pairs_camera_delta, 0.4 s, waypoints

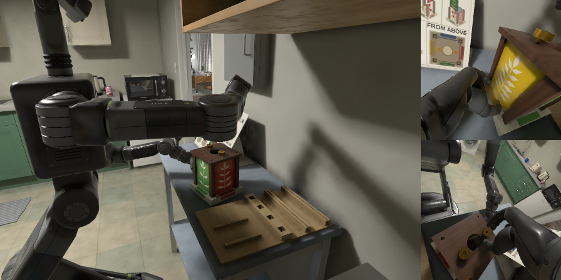R 5 -10 923, 3 94 34, -86 -15 49, 32, tips 15 23 124, 24 70 125, 6 70 125, -10 41 66, -22 39 59. L -18 155 1033, 45 81 -37, -82 22 -52, 38, tips 17 -10 124, 16 -83 126, 6 -44 73, -10 -40 65, -21 -39 58. Base. Camera 540, -2 -94 -35

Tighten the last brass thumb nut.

R: position x=-8 y=+5 z=+17 rotation rx=-0.9 ry=-31.3 rz=-11.6 grip=+1 thumb thumb_x=+0 thumb_y=-1 thumb_z=+0 middle middle_x=+0 middle_y=+0 middle_z=+0 ring ring_x=+0 ring_y=+0 ring_z=+0 little little_x=+0 little_y=+0 little_z=+0 | L: position x=-1 y=+4 z=+1 rotation rx=+0.4 ry=-0.6 rz=+0.0 grip=+2 thumb thumb_x=-2 thumb_y=+1 thumb_z=+0 index index_x=-1 index_y=-1 index_z=+0 middle middle_x=+0 middle_y=+0 middle_z=-1 ring ring_x=+0 ring_y=+0 ring_z=+0 little little_x=+0 little_y=+0 little_z=+0 | base forward=+0 left=+0 turn_left=+0.0
